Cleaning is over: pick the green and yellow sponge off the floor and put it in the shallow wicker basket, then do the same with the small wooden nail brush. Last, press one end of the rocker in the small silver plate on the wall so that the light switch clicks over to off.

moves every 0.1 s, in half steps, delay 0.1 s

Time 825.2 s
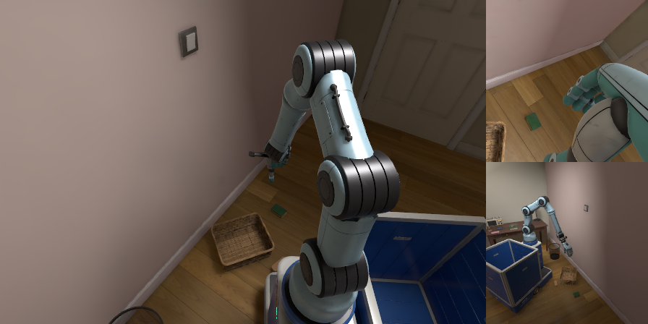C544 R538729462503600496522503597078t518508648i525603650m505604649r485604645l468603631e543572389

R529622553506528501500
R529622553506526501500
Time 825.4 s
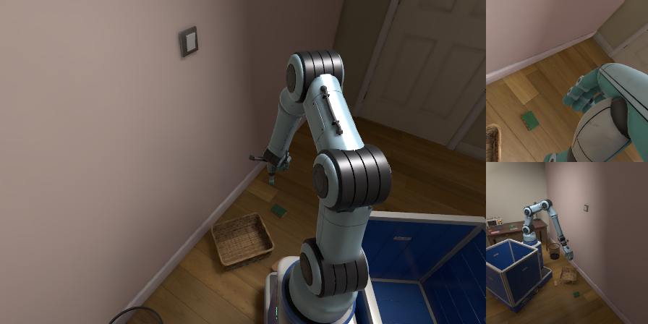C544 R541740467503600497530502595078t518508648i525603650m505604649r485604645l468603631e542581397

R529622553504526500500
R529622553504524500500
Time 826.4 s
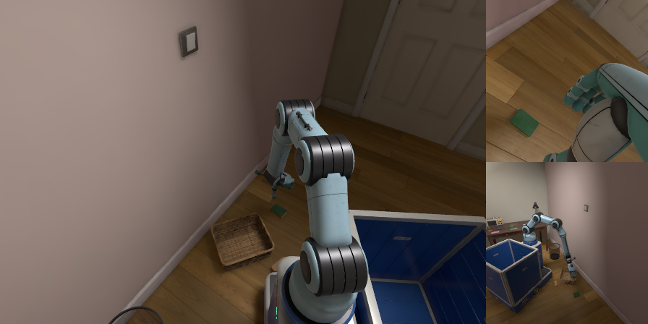C544 R555793489501600498559501580078t518508648i525603650m505604649r485604645l468603631e544633428

R528622555504512500500
R527622552504510500500
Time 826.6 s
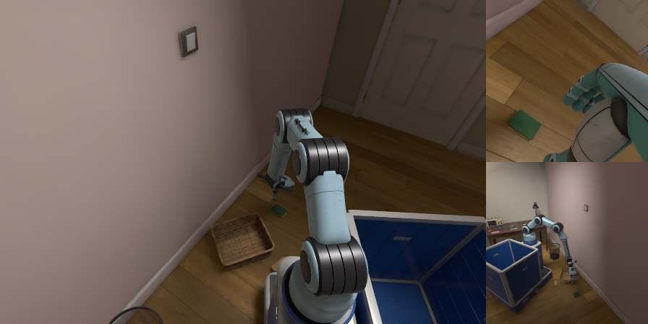C544 R558804494500600498562501578078t518508648i525603650m505604649r485604645l468603631e545644431

R527620552504508500500
R526614550
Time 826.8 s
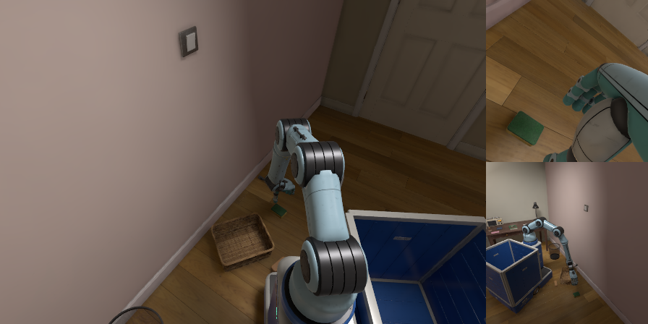C544 R560814498500600499564501577078t518508648i525603650m505604649r485604645l468603631e547655434

R523598543502504501500
R516576535
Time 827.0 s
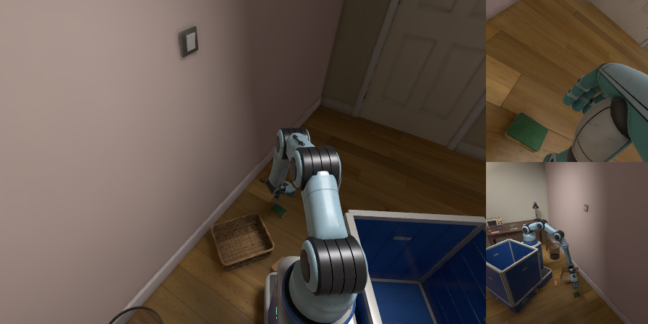C544 R563824502500600499565501576078t518508648i525603650m505604649r485604645l468603631e548666435

R508548524
R504524513
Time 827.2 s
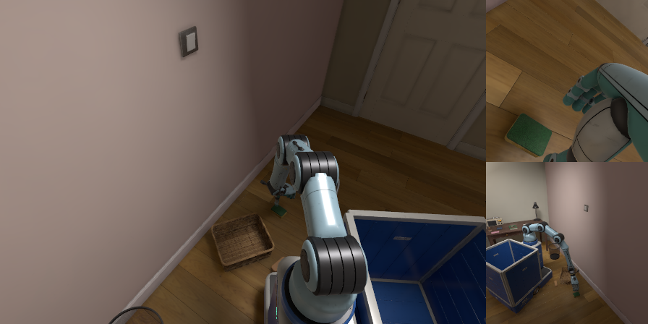C544 R564829504500600499566501575078t518508648i525603650m505604649r485604645l468603631e549672435

R501508507
hold
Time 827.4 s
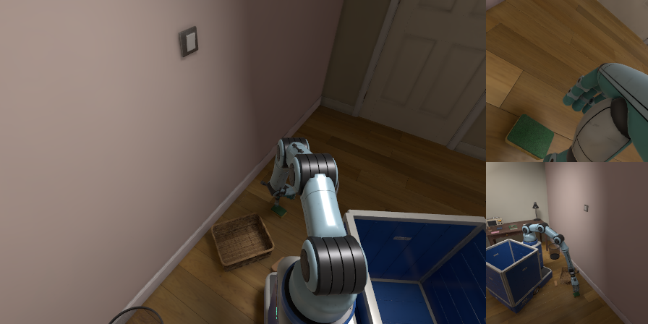C544 R564830504500600499566501575078t518508648i525603650m505604649r485604645l468603631e549673435

hold
hold
hold
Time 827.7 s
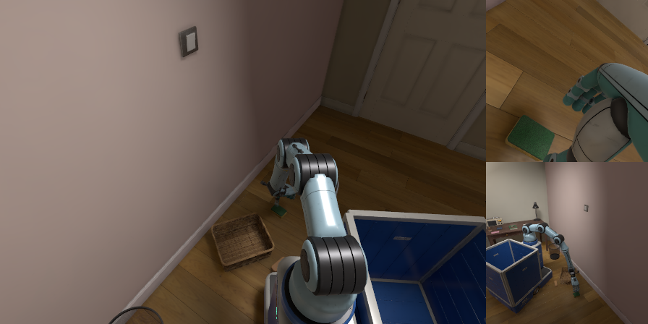C544 R564830505500600499566500575078t518508648i525603650m505604649r485604645l468603631e549673435

R495516504
R494536508
R490566511
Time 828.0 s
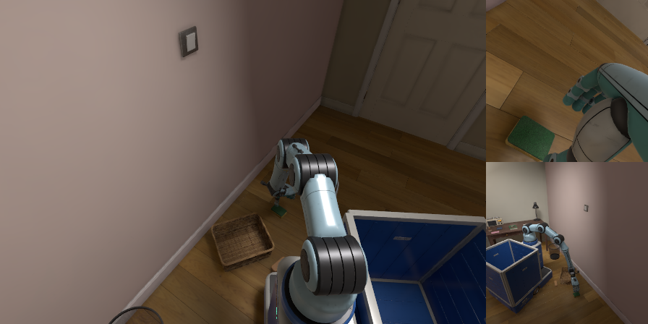C544 R564832505500600500566500575078t518508648i525603650m505604649r485604645l468603631e549676435

R490584515
R488598514
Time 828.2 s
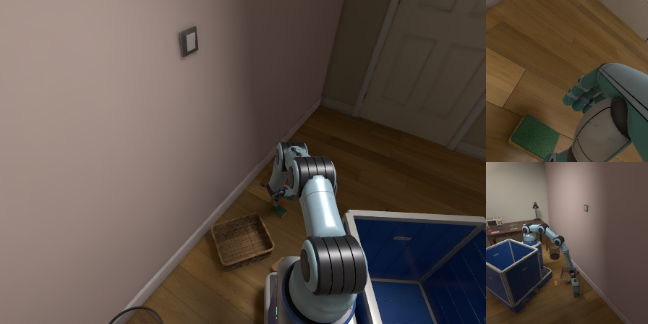C544 R563838506500600499566501575078t518508648i525603650m505604649r485604645l468603631e549684435

R491600513
R494590508
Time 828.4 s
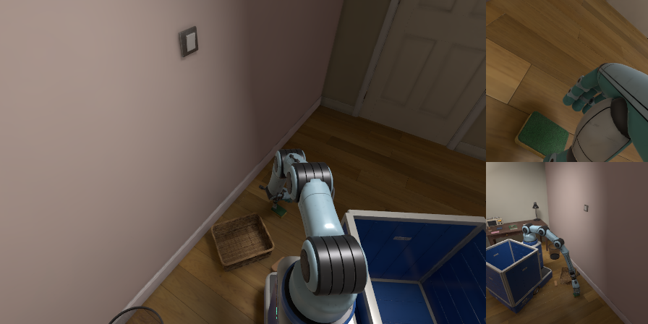C544 R562846508500600499566501575078t518508648i525603650m505604649r485604645l468603631e548694434

R495572504
R496556503
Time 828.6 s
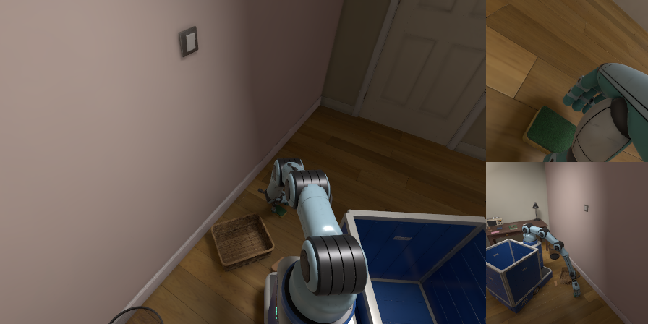C544 R562854508500600499566501575078t518508648i525603650m505604649r485604645l468603631e548702432

R499542502
R500526500
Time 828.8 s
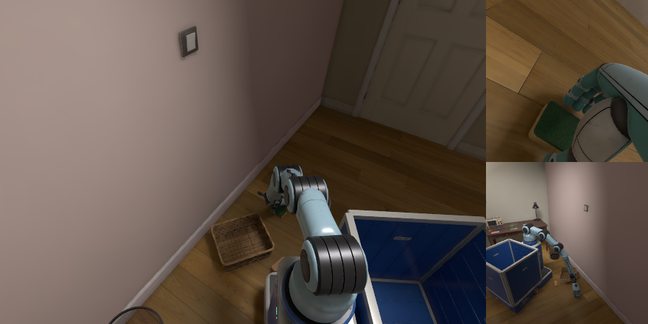C544 R561859508500600499566501575078t518508648i525603650m505604649r485604645l468603631e548707430

R500512500
hold
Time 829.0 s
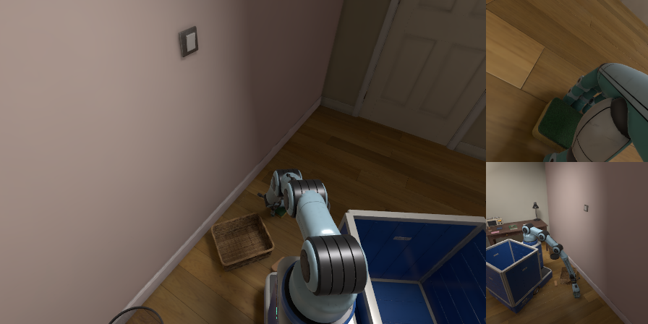C544 R561861508500600499566501575078t518508648i525603650m505604649r485604645l468603631e548709429

hold
hold
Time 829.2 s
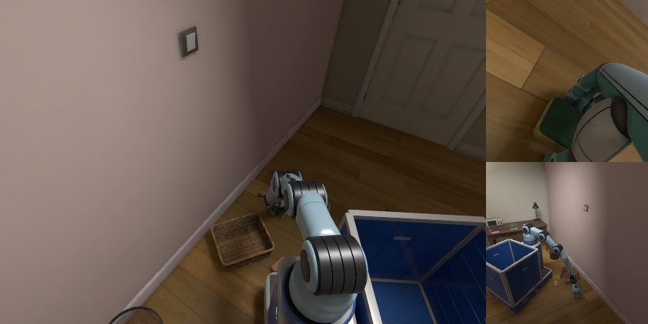C544 R561861508500600499566500575078t518508648i525603650m505604649r485604645l468603631e548709429

Ri500501500m500498500r500498500l499503499
Rt500504500i500497500m500495500r500495500l499500499
Rt500507500i500494500m500492500r500492500l499496499
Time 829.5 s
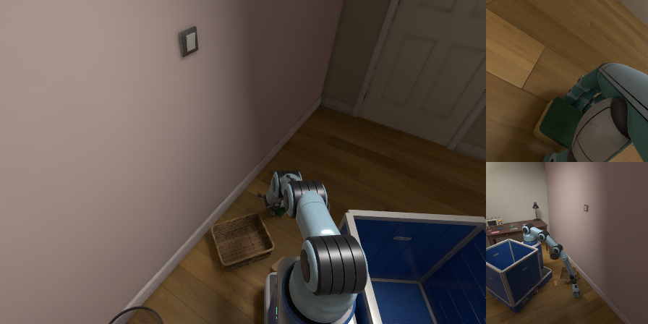C544 R561861508500600500566500575076t518508648i525603650m505602649r485602645l468602631e548709429

Rt500510500i500490500m500490500r500490500l500494499
Rt500510500i500490500m500489500r500489500l500495498
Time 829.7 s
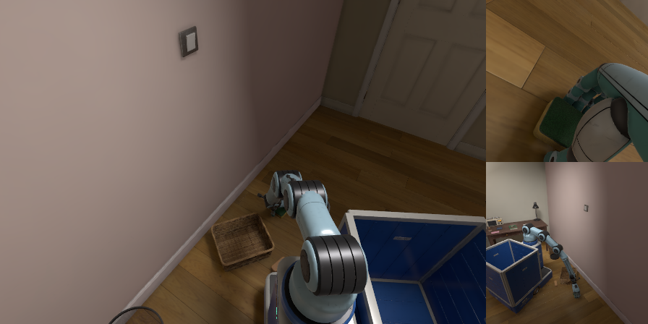C544 R561861508500600500566500575065t518514648i525598650m505596649r485596645l467597631e548709429

Rt500510500i500490500m500489500r500489500l500495499
Rt500510500i500490500m500495500r500495500l500493500
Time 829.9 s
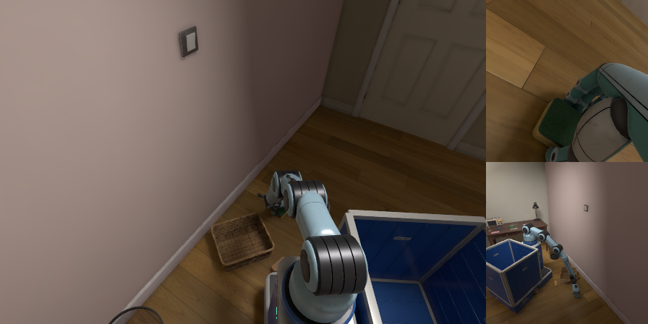C544 R561861508500600500566500575054t518519649i525592650m505590649r485589645l468595630e548709429

Rt500510500m500494500r500495500l500495500
Rt500501499i500497499m500499499r500495500l500495500
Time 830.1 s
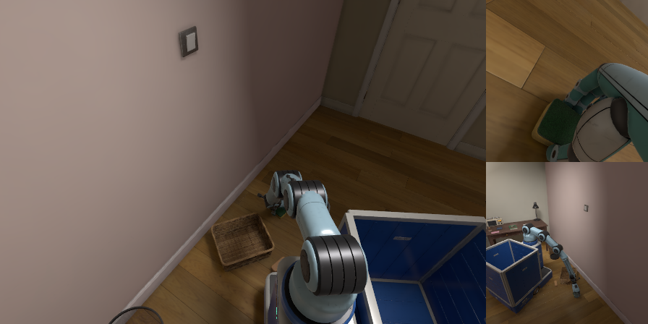C544 R561861508500600500566500575048t518521649i525588650m505588650r485587645l468590630e548709429

Rt500508498i500493498m500495499r500492500l500494500
Rt500515497i500490498m500493499r500493500l500491500
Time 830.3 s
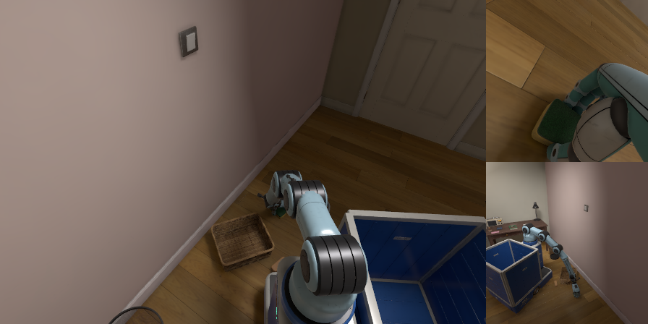C544 R561861508500600500566500575048t518520648i525586649m505586649r485584645l467587630e548709429

Rt501520497i500489498m500493499
hold
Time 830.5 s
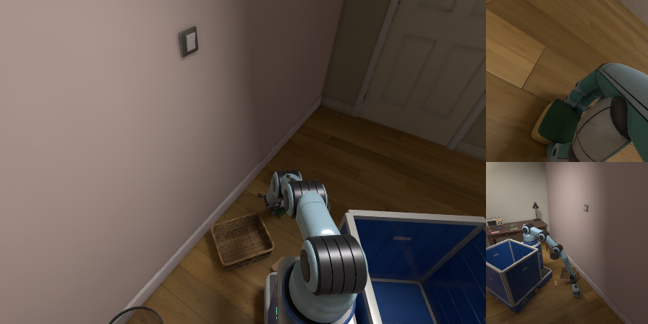C544 R561861508500600500566500575038t519527648i525582649m505583649r485581645l467581630e548709429

Rt500515497i500492499m500495499r500496499l500498500
Ri500492499m500495499r500495499l500498500
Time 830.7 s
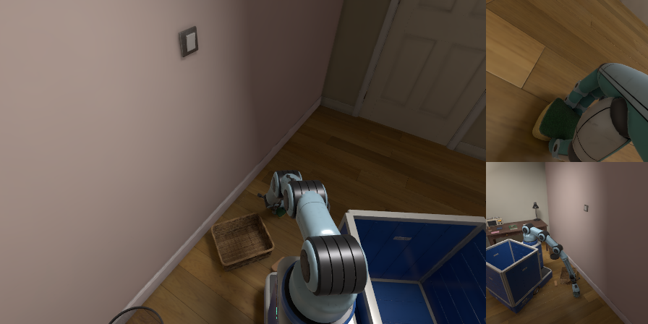C544 R561861508500600500566500575033t519530647i525581649m505582649r485581645l467580630e548709429

Rt499510498l500498500
Rt499507499i500494499r500495500l500497500
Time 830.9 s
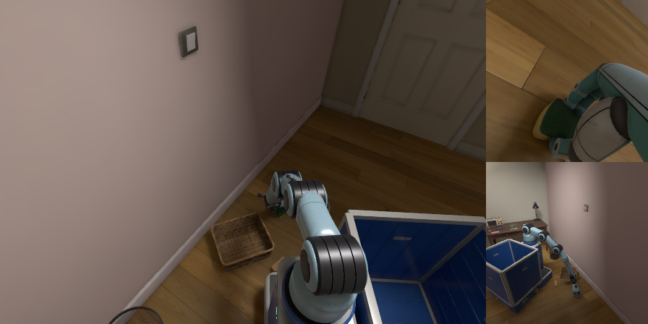C544 R561861508500600500566500575031t519531647i525579649m505580649r485579645l467579630e548709429

Rt499505500i500496500m500497500
R500496500t499503500i500497500r500496499l500498500
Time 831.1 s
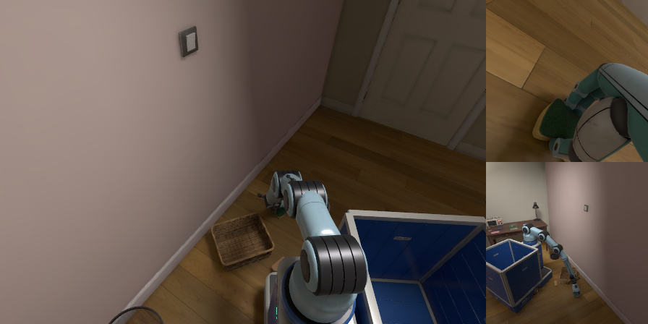C544 R561861508500600500566500575032t519529648i525579649m505580649r485577646l467577630e548709429

R498476499500498500500t499503500r501496499
R497452496500496500500r501495499l500498500
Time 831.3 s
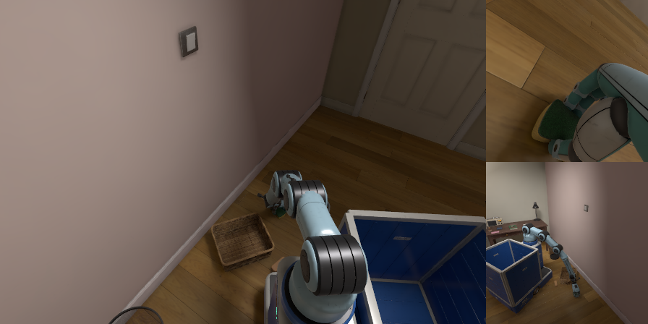C544 R561860508500600500565500576035t519526649i525579650m505579649r485577645l467576630e548708430

R491418491500490500500t499505499
R486392484500482500500e497362537
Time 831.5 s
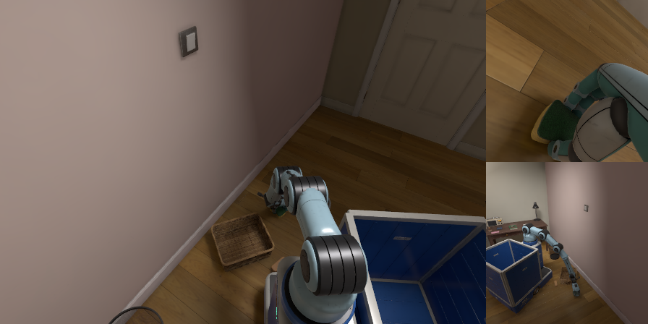C544 R561854508500600500564500577036t519525649i525579650m505579649r485575645l467575630e548701432

R476380472500472500500t499506499i500497500e497344541
R468382461499464502500t499506499e498346530
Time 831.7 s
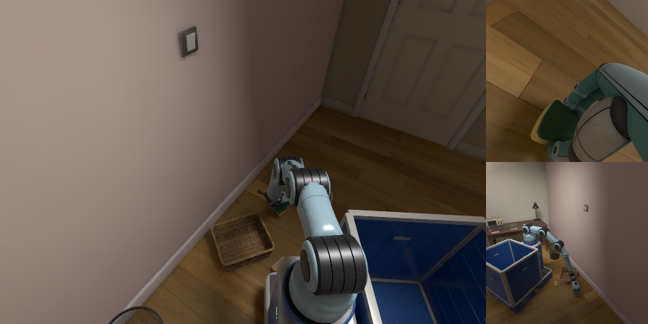C544 R559844506500600501558499582037t519524649i525580650m505579649r485575645l467575630e548687435

R460392450497460501500
R456400446497456501500
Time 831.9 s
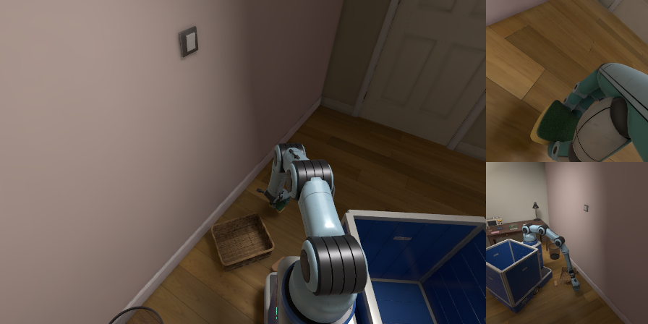C544 R556834502500600501548499588038t518524649i525580650m505579649r485575645l467575630e547674437

R452408441497454501500
R448412439497452501500
